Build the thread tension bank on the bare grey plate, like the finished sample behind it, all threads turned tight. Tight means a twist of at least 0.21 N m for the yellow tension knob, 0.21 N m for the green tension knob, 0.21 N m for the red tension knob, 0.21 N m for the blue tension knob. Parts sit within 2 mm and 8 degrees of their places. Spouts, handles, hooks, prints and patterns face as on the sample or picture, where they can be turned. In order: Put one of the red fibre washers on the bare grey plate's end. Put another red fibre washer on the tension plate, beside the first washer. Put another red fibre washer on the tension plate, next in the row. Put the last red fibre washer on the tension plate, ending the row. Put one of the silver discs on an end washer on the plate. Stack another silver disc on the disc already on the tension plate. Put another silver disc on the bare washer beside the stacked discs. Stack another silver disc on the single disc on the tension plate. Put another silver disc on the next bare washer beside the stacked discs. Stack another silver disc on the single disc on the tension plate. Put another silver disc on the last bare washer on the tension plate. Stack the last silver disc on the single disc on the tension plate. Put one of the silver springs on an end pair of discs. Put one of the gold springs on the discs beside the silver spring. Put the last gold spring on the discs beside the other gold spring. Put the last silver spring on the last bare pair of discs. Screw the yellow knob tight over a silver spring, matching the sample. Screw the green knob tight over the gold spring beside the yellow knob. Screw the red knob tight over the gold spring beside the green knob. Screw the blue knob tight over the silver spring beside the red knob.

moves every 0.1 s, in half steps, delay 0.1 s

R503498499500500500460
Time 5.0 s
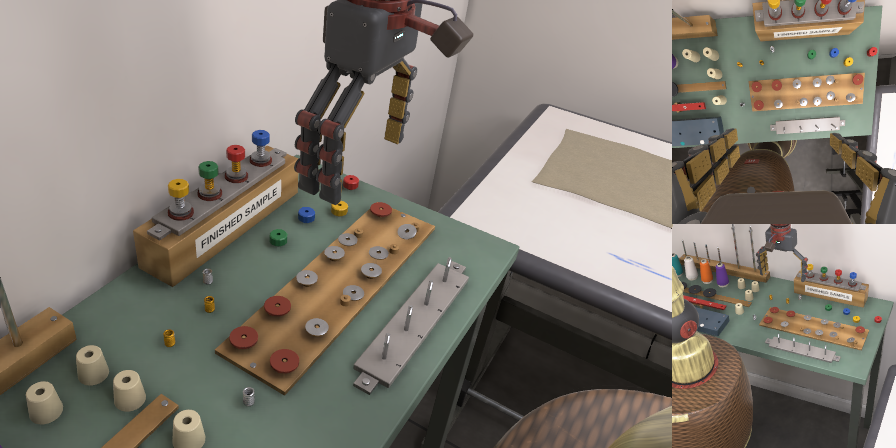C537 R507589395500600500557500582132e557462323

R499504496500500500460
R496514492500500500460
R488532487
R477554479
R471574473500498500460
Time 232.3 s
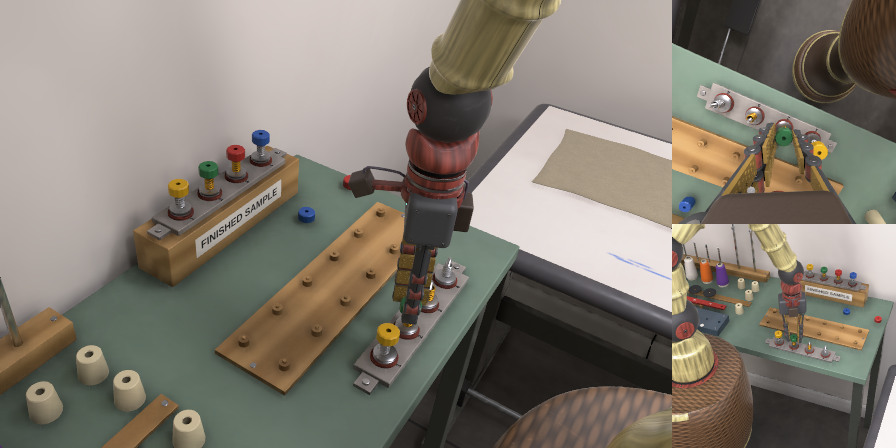C537 R528639398500600500487500401026e549479351

hold
hold
hold
hold
hold
R501486498
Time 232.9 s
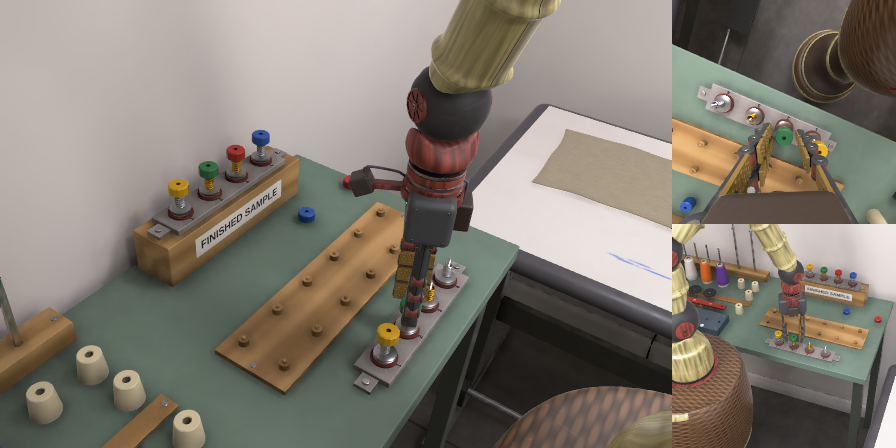C537 R528639398500600500487500401037e549479351

R501472503500498500500
R497464522502488501500
R493466544500476500500
R487478574500458500500
R482492595500444500500
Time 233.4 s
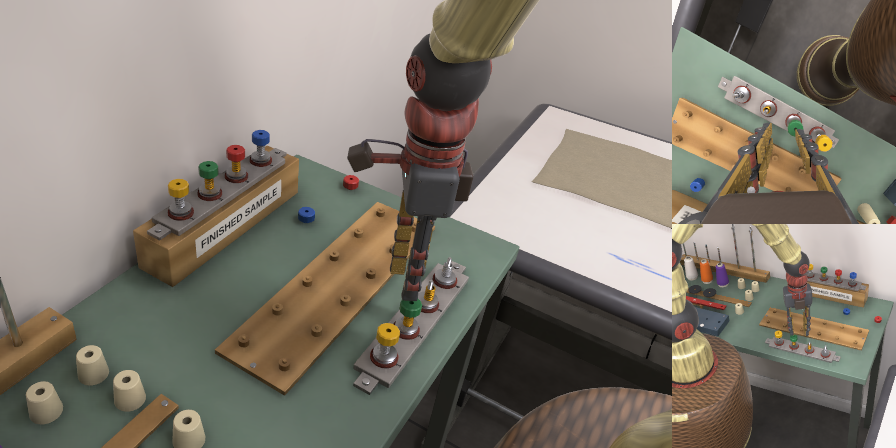C537 R527632405500600500500500400037e550477350

R480500605500438500500
R482500606500436500500
R483498604500436500500
R481496603502436501500
R481496603504436501500
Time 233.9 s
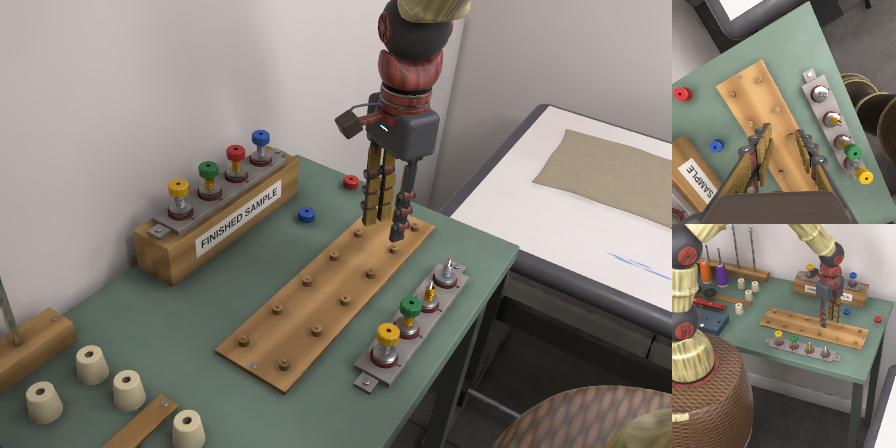C537 R521632438500600499561499421037e546487370

R481498603502436501500
R481498603502436501500
R480500605502436501500
R481502603502436501500
R482506600504438501500
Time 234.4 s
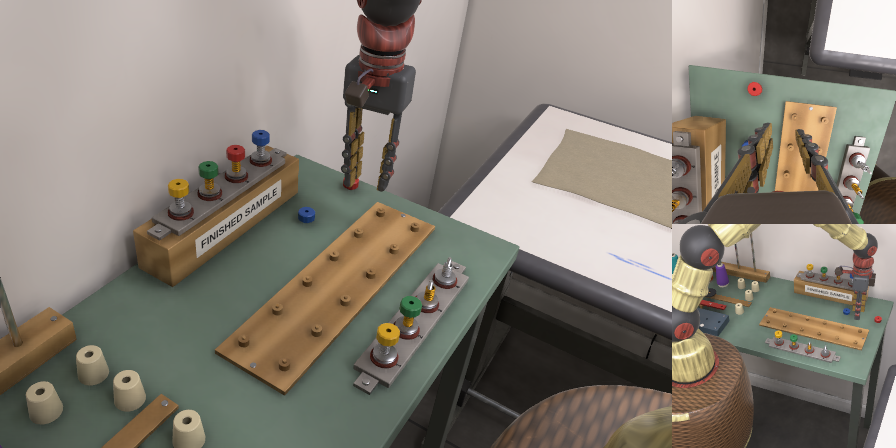C537 R516633464500600499594499465037e543498384

R486514584504446501500
R488520566502456501500
R492518542503476499500
R495512520504492499500
R499504504
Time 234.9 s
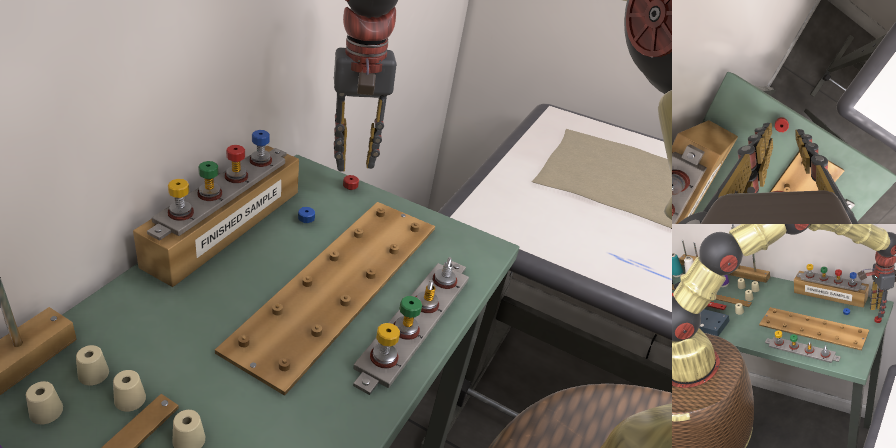C537 R512638483501600499600499502037e540514397

hold
hold
R498510499
R496524499
R497536497
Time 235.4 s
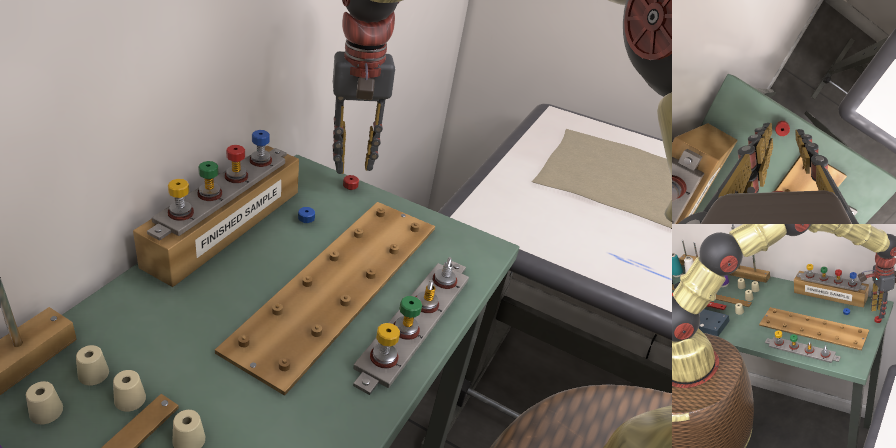C537 R512641484500600500600500503037e540516397

R499536497
R501528496
R501514498
hold
R501498496
